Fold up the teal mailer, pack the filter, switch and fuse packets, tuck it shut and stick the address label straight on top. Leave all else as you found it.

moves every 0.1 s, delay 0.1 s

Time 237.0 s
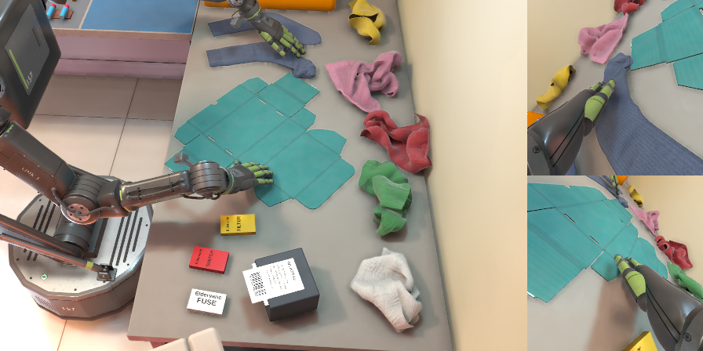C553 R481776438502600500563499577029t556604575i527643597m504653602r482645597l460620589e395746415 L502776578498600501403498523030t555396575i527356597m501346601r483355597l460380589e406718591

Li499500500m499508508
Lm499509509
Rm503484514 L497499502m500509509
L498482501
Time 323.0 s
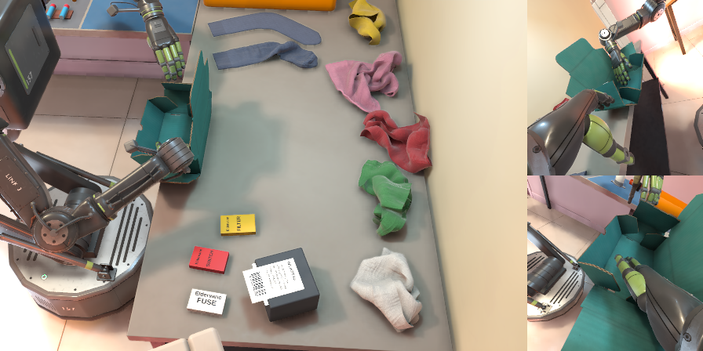C553 R435773453474597494509508599029t555604574i527643596m504654602r482645598l460623585e388740391 L426753534512596475460528587096t515512623i521394624m504394625r487394622l472396603e356724614

Rm499495506r500495505 L501504480487495508500m499505500r500505500
Rm499494506 L500503479486494508500m499504500r500504500l500503501
Rm499493507r500495506 L498503480485493507500t500496501i500502501m500501500l500503502
Rm499494506 L497503482485492507500t500487501i500507501m500502500r500502500
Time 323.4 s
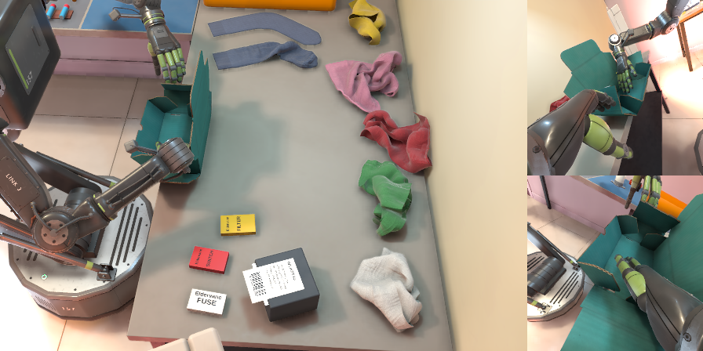C553 R435773453474596495509508599029t555604574i527643596m505653603r483645598l461623585e388740391 L426754527505591459451538579087t515504625i521403625m504401626r488400622l472400604e355731610

Rm498497503r499495504 L496503483486491505500t500480501i500511501m500504500
Rm498498501r500492507 L496502483486490502500t500481500i500510501
Rr499494506 L497502483487489499500t500512498i500493499m500499500
Rm499498502r499495505 L498501484488488497500i501488499m500498500
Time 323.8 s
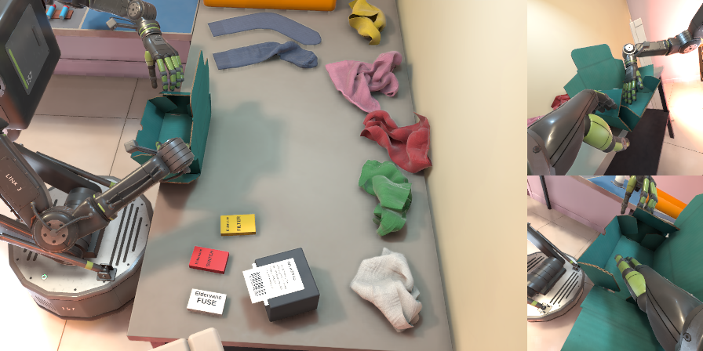C553 R435773453474596494509508599029t555604574i527643596m504653602r482645597l461623585e388740391 L424755518506579439438551559060t515484626i521413627m504405626r488402622l472402605e345741603

Rm499497504 L499501484489487496500i501488498
L500500484490487495500i500497499
Rm499497504r500494506 L499502483493488496500i500501500
L498505480496489498500i500502500
